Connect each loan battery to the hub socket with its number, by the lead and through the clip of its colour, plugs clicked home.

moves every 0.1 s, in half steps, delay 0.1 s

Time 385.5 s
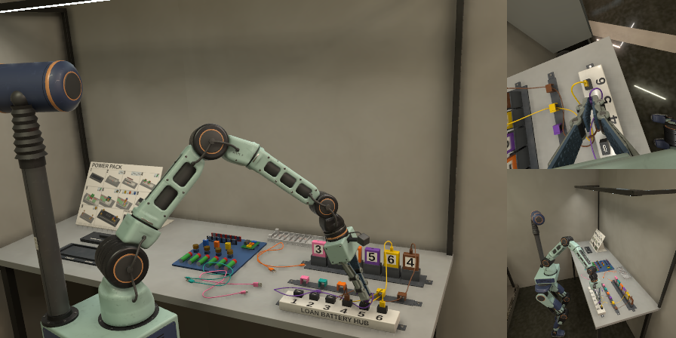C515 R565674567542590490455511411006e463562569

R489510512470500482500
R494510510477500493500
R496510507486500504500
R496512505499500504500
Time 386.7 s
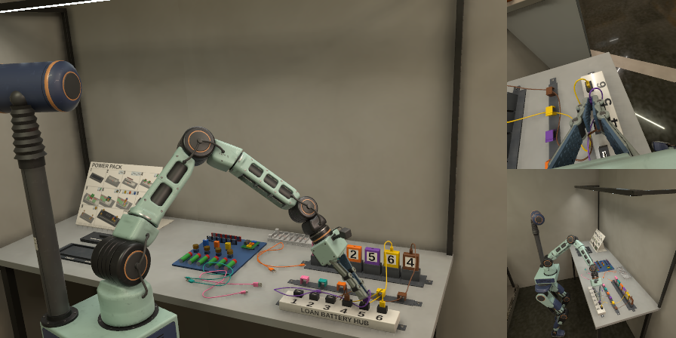C515 R564674569553581475455501411006e455568584

R500506500
R500504500
hold
hold
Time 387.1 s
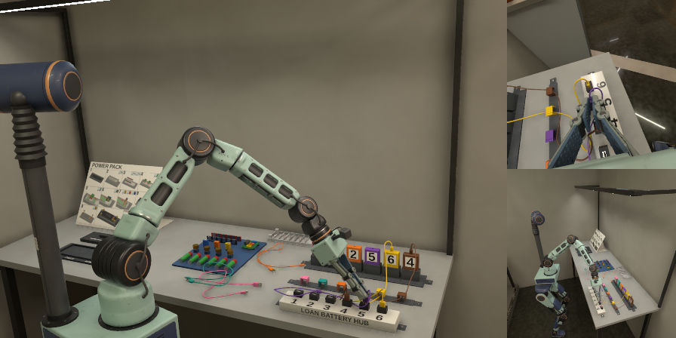C515 R564674569553581475455502411006e455568584

hold
hold
hold
hold
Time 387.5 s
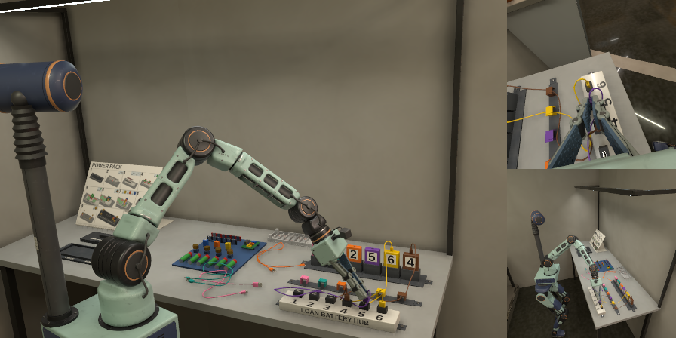C515 R564674569553581475455502411006e455568584

hold
hold
hold
hold
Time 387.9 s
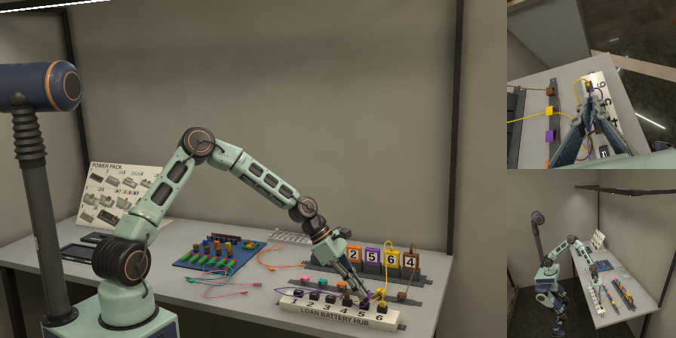C515 R564674569553581475455502411006e455568584

hold
hold
hold
R500500500
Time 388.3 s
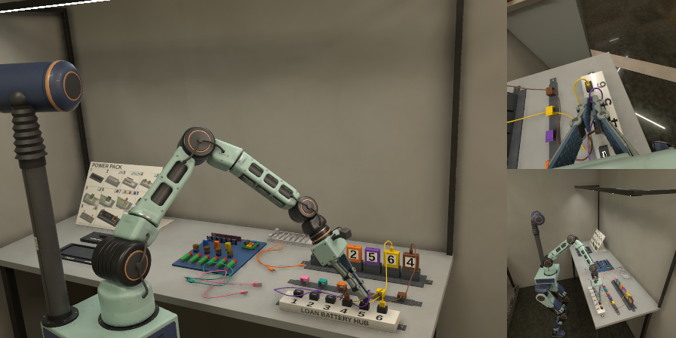C515 R564674569553581475455502411006e455568584

R501496498505500504500
R502496494520500517500
R505494491536500529500e559460387
R506496490545500534500e563472374
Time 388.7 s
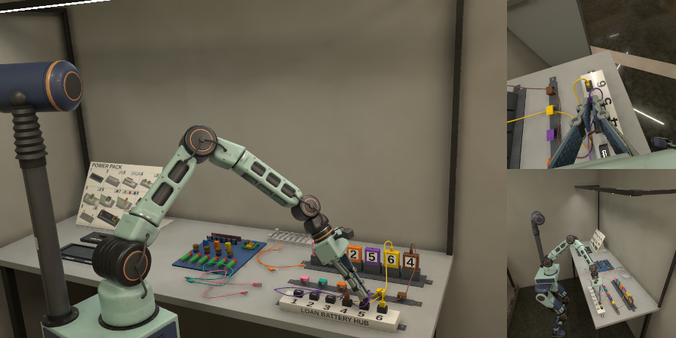C515 R564674568546587483455506411006e462562570

R505498491545500531500
R503502497530500518500
R499504502
R497504503
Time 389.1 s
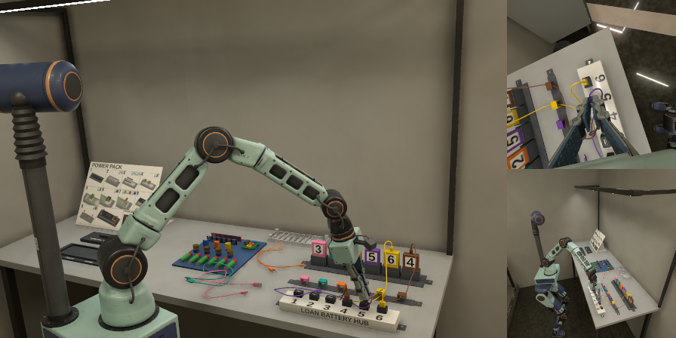C515 R565673566529595507453521414006e471561554

R496504502
R496504499
hold
R500504497
